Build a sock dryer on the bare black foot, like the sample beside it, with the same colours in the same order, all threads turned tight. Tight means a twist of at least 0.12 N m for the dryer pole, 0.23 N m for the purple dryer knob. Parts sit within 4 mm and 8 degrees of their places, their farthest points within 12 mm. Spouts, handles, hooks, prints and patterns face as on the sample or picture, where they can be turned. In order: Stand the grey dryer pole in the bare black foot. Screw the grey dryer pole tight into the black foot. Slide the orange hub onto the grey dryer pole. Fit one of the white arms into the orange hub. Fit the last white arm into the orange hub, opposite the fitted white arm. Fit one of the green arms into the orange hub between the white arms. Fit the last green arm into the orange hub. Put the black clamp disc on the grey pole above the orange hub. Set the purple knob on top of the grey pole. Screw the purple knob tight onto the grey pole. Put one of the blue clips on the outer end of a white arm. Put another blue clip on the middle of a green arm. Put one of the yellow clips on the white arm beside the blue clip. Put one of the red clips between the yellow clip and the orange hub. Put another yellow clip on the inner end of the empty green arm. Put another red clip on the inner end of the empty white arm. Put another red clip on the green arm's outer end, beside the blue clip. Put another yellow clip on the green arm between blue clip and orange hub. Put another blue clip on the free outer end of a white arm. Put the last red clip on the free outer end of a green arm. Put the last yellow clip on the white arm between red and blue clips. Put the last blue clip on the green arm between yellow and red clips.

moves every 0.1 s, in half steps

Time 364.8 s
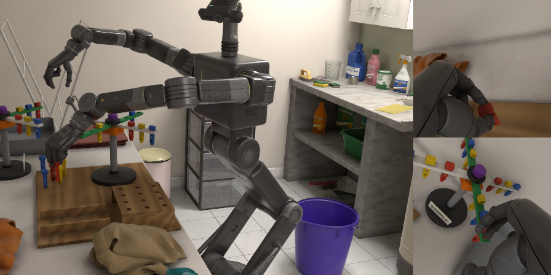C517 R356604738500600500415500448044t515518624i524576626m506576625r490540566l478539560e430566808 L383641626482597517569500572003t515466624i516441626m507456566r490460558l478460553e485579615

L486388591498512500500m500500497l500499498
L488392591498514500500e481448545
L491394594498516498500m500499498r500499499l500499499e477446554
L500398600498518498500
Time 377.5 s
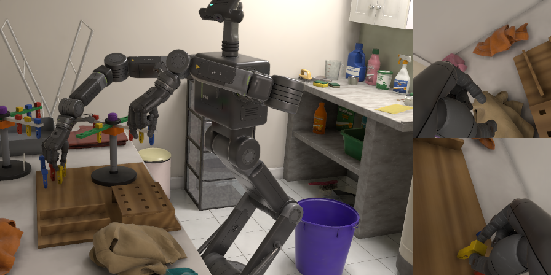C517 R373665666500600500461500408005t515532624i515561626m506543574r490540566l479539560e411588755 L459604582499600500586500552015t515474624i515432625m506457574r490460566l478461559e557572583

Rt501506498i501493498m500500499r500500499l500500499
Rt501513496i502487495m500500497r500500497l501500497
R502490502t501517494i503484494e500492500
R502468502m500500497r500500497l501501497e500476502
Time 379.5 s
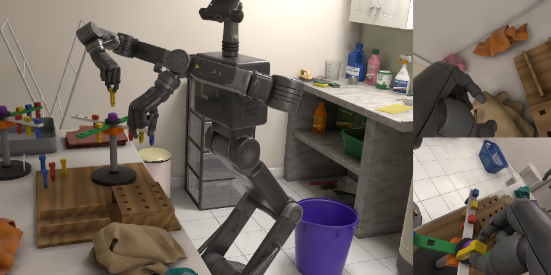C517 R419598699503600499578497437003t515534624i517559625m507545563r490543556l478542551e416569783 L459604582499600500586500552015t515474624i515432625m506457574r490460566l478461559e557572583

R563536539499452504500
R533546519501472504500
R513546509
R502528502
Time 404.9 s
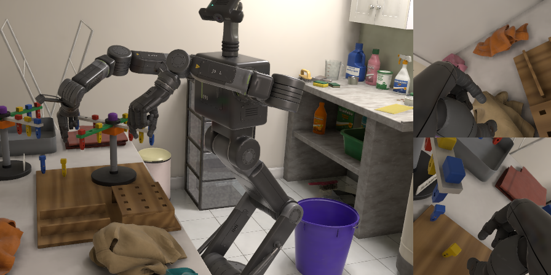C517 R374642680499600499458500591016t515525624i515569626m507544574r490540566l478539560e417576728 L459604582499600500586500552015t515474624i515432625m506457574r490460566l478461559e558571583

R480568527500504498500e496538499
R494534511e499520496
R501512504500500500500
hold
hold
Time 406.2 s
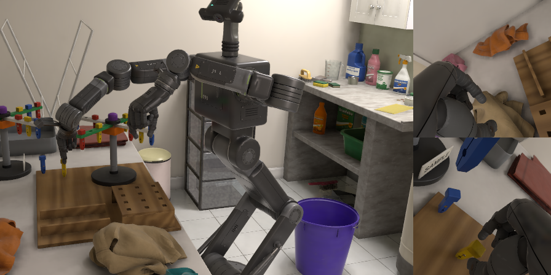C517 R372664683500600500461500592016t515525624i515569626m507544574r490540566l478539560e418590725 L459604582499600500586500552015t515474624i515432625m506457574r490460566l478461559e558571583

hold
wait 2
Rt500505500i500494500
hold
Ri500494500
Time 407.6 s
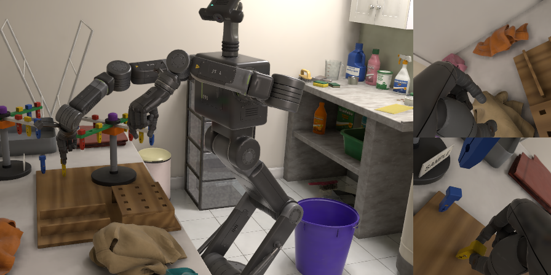C517 R372665683500600500461500592004t515532624i516558625m507544571r490540564l479540558e418590725 L459604582499600500586500552015t515474624i515432625m506457574r490460566l478461559e558571583

R502458502m500500497r500500497l501500498
R501426506500488500500m500500497r500500497l500500498e489448524
R502398513500466500500t503517495i503483494m500500497r500500497l500500498e482420549
R500376520500442500500e480400580 Le500500500
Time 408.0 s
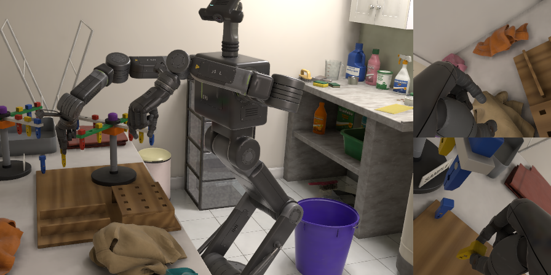C517 R372652684500600500452500588004t514532624i516558625m507544567r490540560l479540554e416581731 L459604582499600500586500552015t515474624i515432625m506457574r490460566l478461559e558571583

R501366525498422498500m500500497r500501497l500501498e486396599
R502364529498410498500
R506366530500406498500t504517494m500500497l500501498
R511372529500404500500
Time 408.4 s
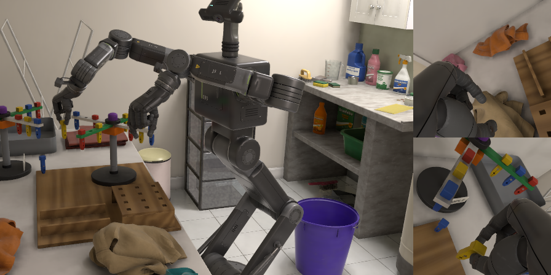C517 R372625689501600500411501545003t514533624i516558626m507544564r490541557l478541552e415561753 L459604582499600500586500552015t515474624i515432625m506457574r490460566l478461559e558571583

R516380530498404500500m500501498r500501499l500501499e518456624
R528400532498410500500e522472621
R542430533498420500500e521492606
R557466530498426502500r499502499e519514596
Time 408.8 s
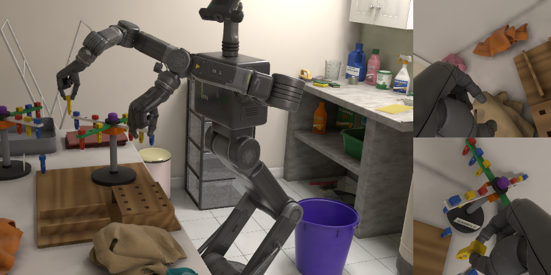C517 R376606694500600499400500491004t515533624i516558626m507545562r490542556l478542551e419555777 L459604582499600500586500552015t515474624i515432625m506457574r490460566l478461559e558570583

R564494525498426502500e519526589
R561506521500420500500
R544498515500412500500
R527490509502414500500
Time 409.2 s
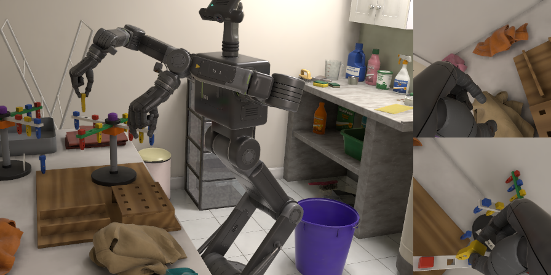C517 R389604699500600499425499434004t515533624i516558626m507545562r490543556l478542551e422562793 L459604582499600500586500552015t515474624i515432625m506457574r490460566l478461559e558571583

R513488507502422500500
R505502503502442498500
R502524502500466498500
R502532502500484500500e499510504
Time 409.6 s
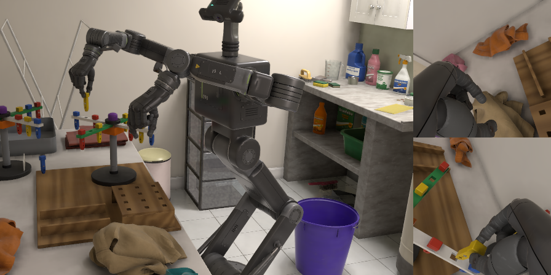C517 R391605699500600500457501410004t515533624i516558626m507545562r490543556l478542551e422567796 L459604582499600500586500552015t515474624i515432625m506457574r490460566l478461559e558571583

R502518502
hold
hold
hold
hold
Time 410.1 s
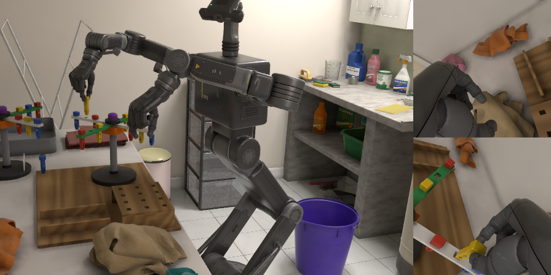C517 R391607700500600500460500408004t515533624i516558626m507545562r490543556l478542551e422567796 L459604582499600500586500552015t515474624i515432625m506457574r490460566l478461559e558570583

R502498500t504517494
R502498498
hold
hold
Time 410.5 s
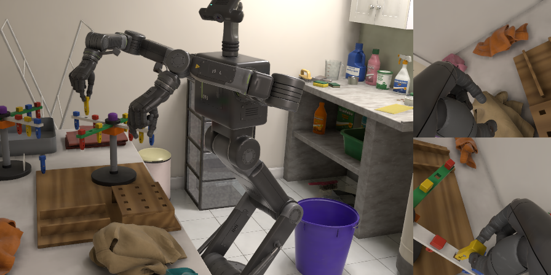C517 R391607699500600500460500409004t516533624i516559626m507545562r490543556l478542551e422567796 L459604582499600500586500552015t515474624i515432625m506457574r490460566l478461559e558570583

hold
R498502502500494502500
R496504501497488504500
R496508501
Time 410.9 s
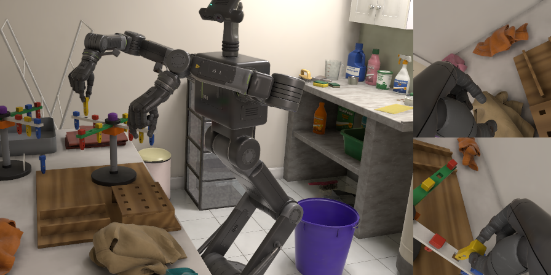C517 R390608699499600500463499407004t516533624i516559626m507545562r490543556l478542551e422567796 L459604582499600500586500552015t515474624i515432625m506457574r490460566l478461559e558570583

R500510502
R502516500
R502522500
R502530500
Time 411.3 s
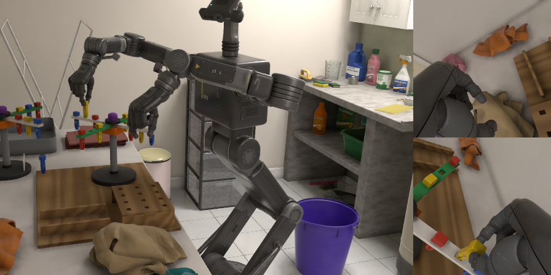C517 R390612699499600499464499407004t516533624i516559626m507545562r490543556l478542551e422569797 L459604582499600500586500552015t515474624i515432625m506457574r490460566l478461559e558570583

R502538502
R502550502
R502558502
R502540502
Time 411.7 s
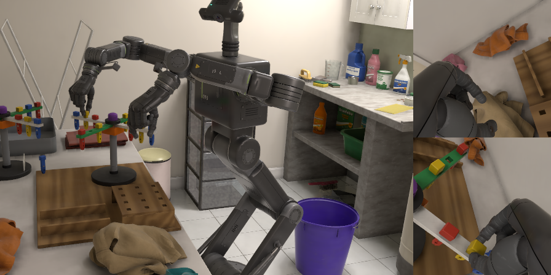C517 R390621699499600499464499407004t516533624i516559626m507545562r490543556l478542551e421573797 L459604582499600500586500552015t515474624i515432625m506457574r490460566l478461559e558570583

R502516502
hold
hold
Rt503513496i502487495
Rt501504499i500495499
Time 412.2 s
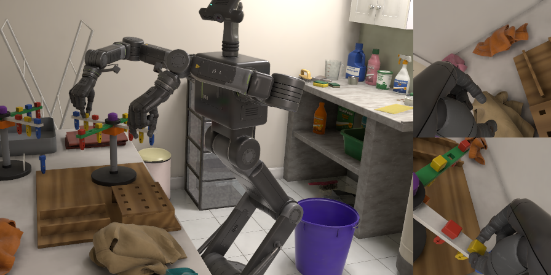C517 R390624699499600499464499407004t516533624i516559626m507545562r490543556l478542551e421573797 L459604582499600500586500552015t515474624i515432625m506457574r490460566l478461559e558570583

Rt500499500i500501500
Rt500499500i500501500
R502498500t500499500i500502500
Rt500498500i500502500
Rt500494500i499507500m500500502r500499501l500499501
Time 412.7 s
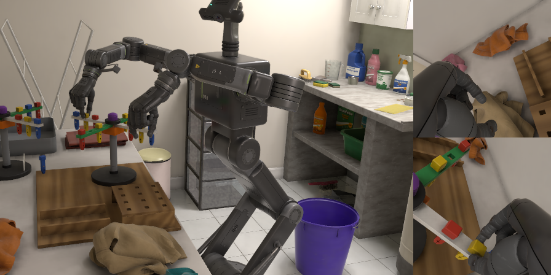C517 R390624699499600499464499407009t516530624i516562626m507545562r490543556l478542551e421573797 L459604582499600500586500552015t515474624i515432625m506457574r490460566l478461559e558570583

Rt500492500i499508499r500499502l500500503
Rt499495500m500499507r500498506l500499504
Rt500499500m500498508r500499504
Rm499499508r500499506l501498505
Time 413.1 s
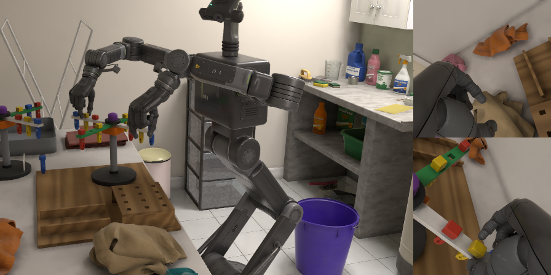C517 R390624699499600499464499407017t515524624i515570625m507543570r490541561l478540555e421573797 L459604582499600500586500552015t515474624i515432625m506457574r490460566l478461559e558570583

Rr500499505l501498503
R502494502l501499503
R502474502m500500501r500500502
R500452502500498500500e504480501
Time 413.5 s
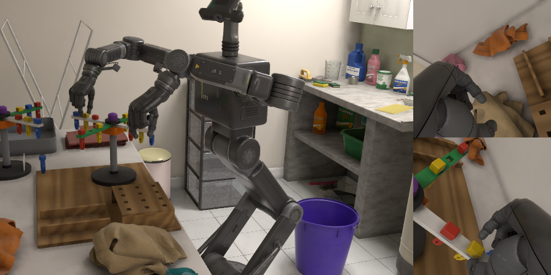C517 R390621699499600499465499406017t515524624i515570625m506543573r490540566l478539559e421573797 L459604582499600500586500552015t515474624i515432625m506457574r490460566l478461559e558570583

R492444511500492502500
R482452521497484504500
R467476534494476507500
R452500545494466511500
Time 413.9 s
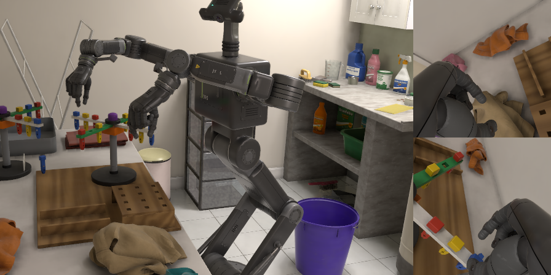C517 R385613704495600496477495403017t515524624i515570625m506543574r490540566l478539559e423572799 L459604582499600500586500552015t515474624i515432625m506457574r490460566l478461559e558570583

R436520556490452518500e504548521
R423532566487440524500e501566516 Le500498500
R422550562481432533500e500578508
R427564546475430542500e498584498
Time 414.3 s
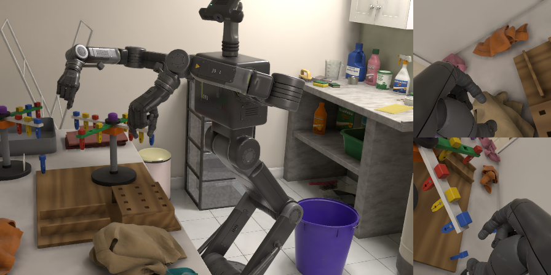C517 R369621715482596481520485403017t515524624i515570625m506543574r490540566l478539559e423584802 L459604583499600500586500552015t515474624i515432625m506457574r490460566l478461559e558570583

R443582519471434551500e496582489
R459596490468438557500e498576481
R473606460476444558500e489566463
R479606441485448556500e481560441
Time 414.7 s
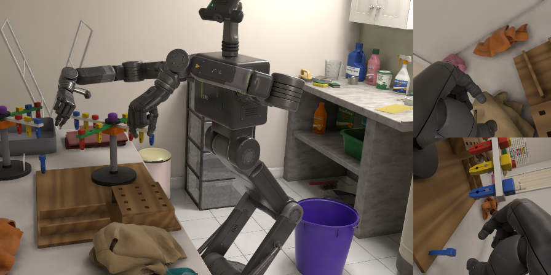C517 R360640711462579452563485424017t515524624i515570625m506543574r490540566l478539559e422599798 L459604583499600500586500552015t515474624i515432625m506457574r490460566l478461559e558570583

R486588436495458546500
R491564445501470533500
R492544458504482521500
R492534470502492511500
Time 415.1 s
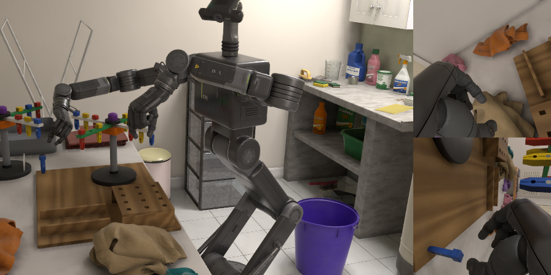C517 R358653700457571444579499438017t515524624i515570625m506543574r490540566l478539559e418607786 L459604582500600500586500552015t515474624i515432625m506457574r490460566l478461559e558570583

R493520484
hold
R500498500
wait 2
R493510493500494500500
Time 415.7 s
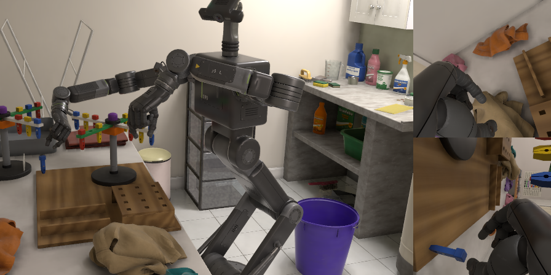C517 R357655698456571444579500438017t515524624i515570625m506543574r490540566l478539559e418609783 L459604582499600500586500552015t515474624i515432625m506457574r490460566l478461559e558570583

R485522483500488500500
R479532471500488500500
R478534469502492502500
R481530474
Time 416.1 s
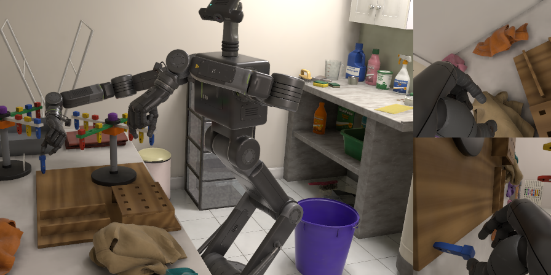C517 R353662693460571441583500444017t515524624i515570625m506543574r490540566l478539559e415611769 L459604582500600500586500552015t515474624i515432625m506457574r490460566l478461559e558570583

R486524481
R492512490500500500500
hold
hold
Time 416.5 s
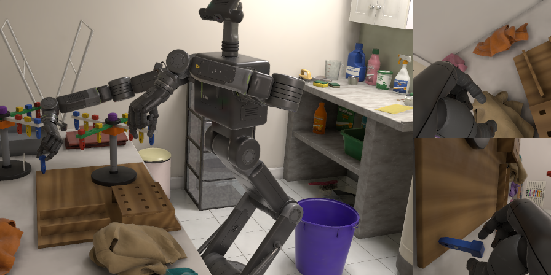C517 R350665690461571441583501445017t515524624i515570625m506543574r490540566l478539559e415612761 L459604582499600500586500552015t515474624i515432625m506457574r490460566l478461559e558570583

hold
Rt500502500i500498500
Rt500504500i500496500
Rt500504500i500496500
Rt500504500i500495500
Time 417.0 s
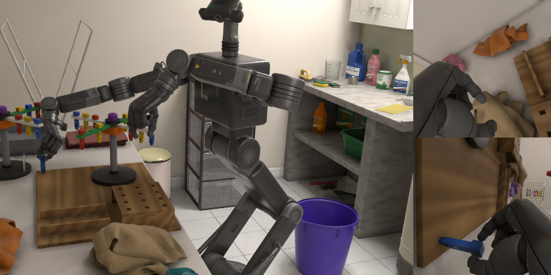C517 R350665690461571441583501445011t516528624i515567625m506543574r490540566l478539559e415612761 L459604582499600500586500552015t515474624i515432625m506457574r490460566l478461559e558570583

Rt500504500i500495500
Ri500495500
Rt499503500i500495500
Rt499504500i500495500
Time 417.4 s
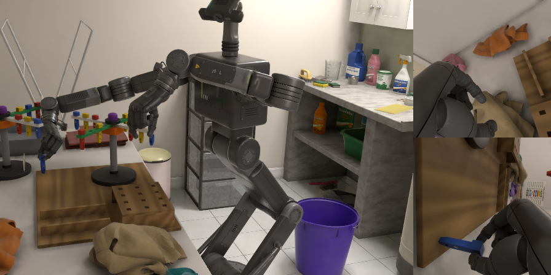C517 R350665690461571441583501445005t515532624i515561626m506543574r490540566l478539559e415612761 L459604582499600500586500552015t515474624i515432625m506457574r490460566l478461559e558570583

hold
Rt501505498i501494498
Rt501511496i502488495m500500497r500500497l501501498
Rt502517494i503483493
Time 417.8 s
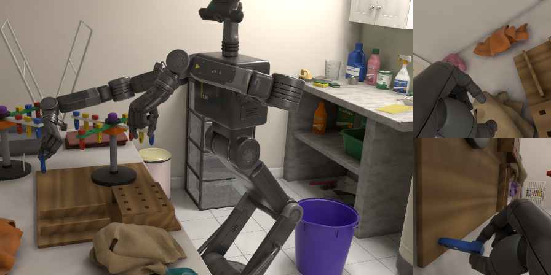C517 R350665690461571441583501445003t515533624i516559625m506543572r490540564l479540558e415612761 L459604582499600500586500552015t515474624i515432625m506457574r490460566l478461559e558570583

R502494500i503485494m500500497r500500497l501500497
R502474500m500500497r500500497l500500498
R504450501m500500497l500500498
R518424493m500500497r500500497l500500498e493470545
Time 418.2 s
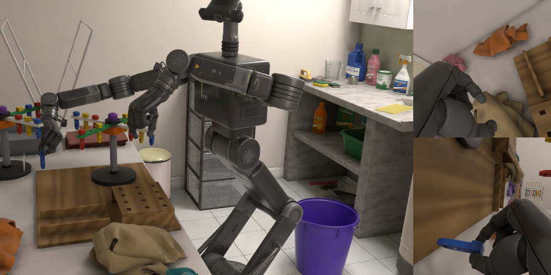C517 R351659690460571442583501444003t515533624i517559625m506543568r490540561l479540555e414610763 L459604582499600500586500552015t515474624i515432625m506457574r490460566l478461559e558570583

R534408482500498500500e495464554
R557400469500496500500m500500497r500501497l501501498e497462555
R573404460500494500500e499466545
R585406454498494500500t503517495m500500497r500501498l500501498e497466534
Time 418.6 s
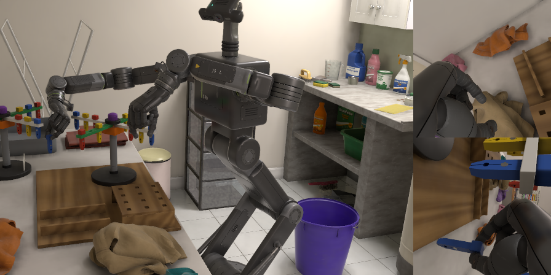C517 R360642684461571441584501446003t515533624i517559625m506544566r490541558l479541553e414603774 L459604582499600500586500552015t515474624i515432625m506457574r490460566l478461559e558570583

R588410450498494498500
R594418448498494498500
R597424444500492500500m500501499r500501499l500501499
R597428444500492500500
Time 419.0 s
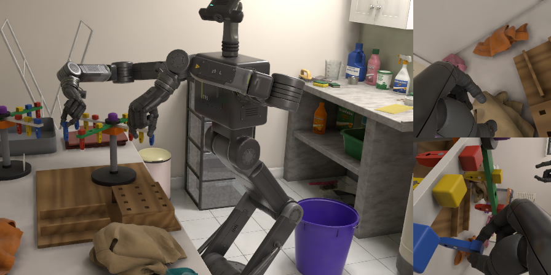C517 R381624672465571439587501450003t516534624i517559625m506544563r490542557l478542551e413597777 L459604582499600500586500552015t515474624i515432625m506457574r490460566l478461559e558570583

R595424446e493464484
R592420447498494500500t502516494r499501499e492458478
R587420452498494500500
R571434461498494500500
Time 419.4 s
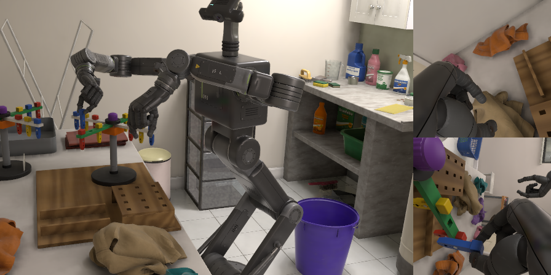C517 R399608661467571437589500454003t516534624i517559625m506545563r490543556l478542551e412589773 L459604582499600500586500552015t515474624i515432625m506457574r490460566l478461559e558570583

R553454472
R532490484500498498500
R516518493
R506524501
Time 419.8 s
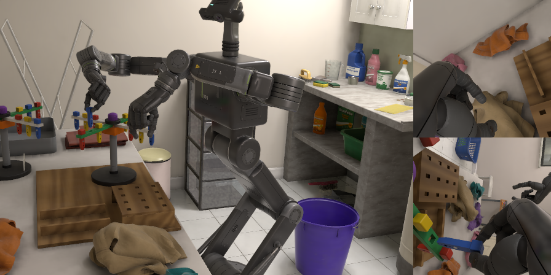C517 R405607657468571437589500455003t516534624i517559625m506545563r489543556l478542551e411588770 L459604582499600500586500552015t515474624i515432625m506457574r490460566l478461559e558570583

R501510504
hold
hold
hold
R501500504492500498500
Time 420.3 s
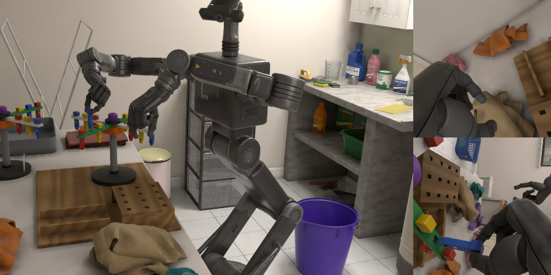C517 R405608658468571437589500455003t516534624i517559625m506545563r489543556l478542551e411588770 L459604582499600500586500552015t515474624i515432625m506457574r490460566l478461559e558570583

R500500508486502497500
R498504508488502498500
R499508506t503516495
R502516502 L502498502
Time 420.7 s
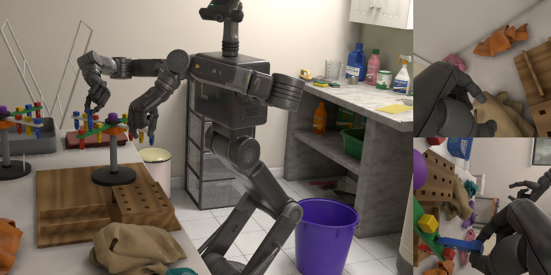C517 R405609658469567433589495454003t516534624i517559625m506545563r489543556l478542551e412592773 L459604582499600500586500552015t515474624i515432625m506457574r490460566l478461559e558570583

R502520500e501500506
R502528500e501506504
R502536502
R502552502
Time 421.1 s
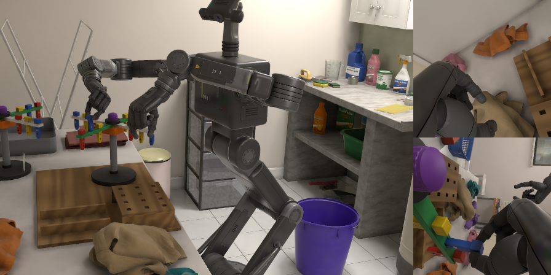C517 R405614658469567433589495454003t516534624i517559625m506545563r489543556l478542551e412594774 L459604582499600500586500552015t515474624i515432625m506457574r490460566l478461559e558570583

R499560504
R500542502
R502514502
hold
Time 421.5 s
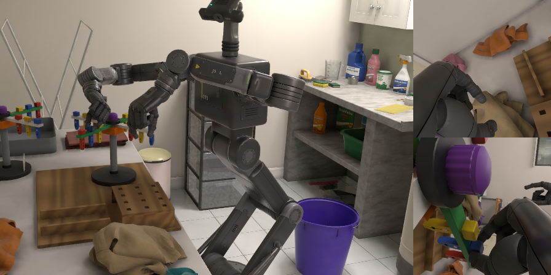C517 R405624658469567433589495454003t516534624i517559625m506545563r489543556l478542551e413598774 L459604582499600500586500552015t515474624i515432625m506457574r490460566l478461559e558570583

hold
hold
hold
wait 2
R501498504
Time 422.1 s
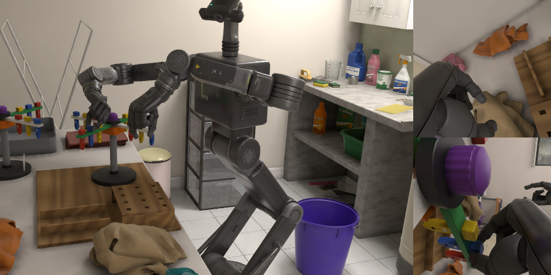C517 R405623658469567433589495454003t516534624i517559625m506545563r489543556l478542551e413598774 L459604582499600500586500552015t515474624i515432625m506457574r490460566l478461559e558570583

hold
hold
hold
Rt502508498i501492498
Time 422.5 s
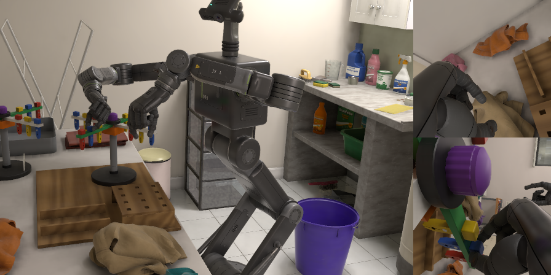C517 R405623658469567433589495454003t516534624i517559625m506545563r489543556l478542551e413598775 L459604582499600500586500552015t515474624i515432625m506457574r490460566l478461559e558570583

Rt500501500i500499500
Rt500499500i500501500
Rt500499500i500501500
R500496502t500498500i500502500
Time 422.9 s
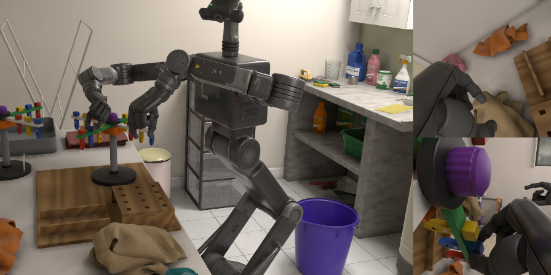C517 R405623658469567433589495454006t516532624i517562626m506545563r489543556l478542551e413598775 L459604582499600500586500552015t515474624i515432625m506457574r490460566l478461559e558570583

Rt500497500i500502500
Rt500495500i499505500m500500502r500500503l501498502
R502498502m500500506r500499504l500499503
Rt499497500r500498507l501498506
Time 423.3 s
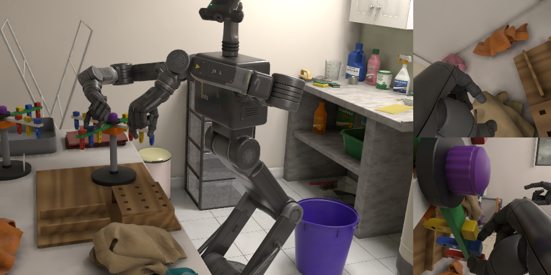C517 R405623658469567433589495454013t516527624i516567626m506544567r490542559l478541554e413598775 L459604582499600500586500552015t515474624i515432625m506457574r490460566l478461559e558570583

Rm500500505l500499504
Ri499501500m500500502r500501503
Rm500500502r500500502l500500502
Rm500500502r500500502
Rm500500502
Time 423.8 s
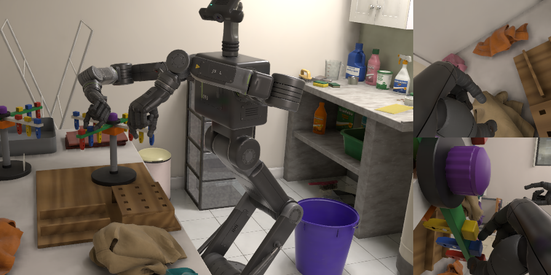C517 R405623658469567433589495454015t515526624i515568626m506544571r490541565l478539558e413598775 L459604582499600500586500552015t515474624i515432625m506457574r490460566l478461559e558570583

R502484502m500500502r500499501l501500501
R502462502m500500502
R496444507500504498500e497470505
R490438520500510490500m500500502e499468514
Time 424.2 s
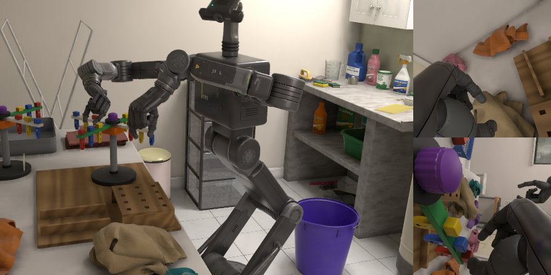C517 R404617659468567433588495453015t515526624i515568626m507544573r490540566l479539559e413595775 L459604582499600500586500552015t515474624i515432625m506457574r490460566l478461559e558570583

R481448535502518480500e503478525
R472464549502526472500e508486540
R460478565504536460500e515490558
R444480587506550450500e521486569
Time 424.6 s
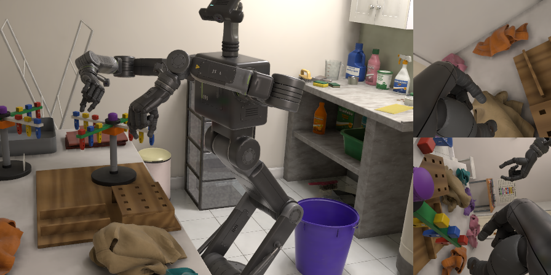C517 R399610668471574440576480438015t515526624i515568626m507544575r490540566l479539559e414591783 L459604582499600500586500552015t515474624i515432625m506457574r490460566l478461559e558571583

R435478599507560444500e530480584
R434480605509566445500e533472580
R433482607511570447500
R431484607514574452500
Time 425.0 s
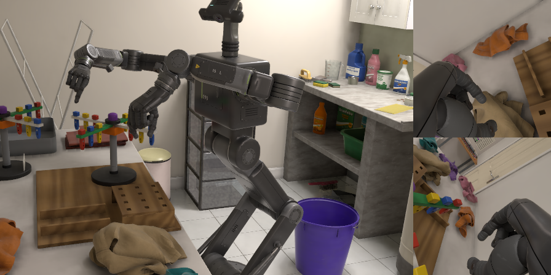C517 R384606692480589458523463410015t515526624i515568626m507544575r490540566l479539559e421586799 L459604582499600500586500552015t515474624i515432625m506457574r490460566l478461559e558571583

R434486605515576454500
R432488605517578458500
R432490605518580463500
R432492603521580468500
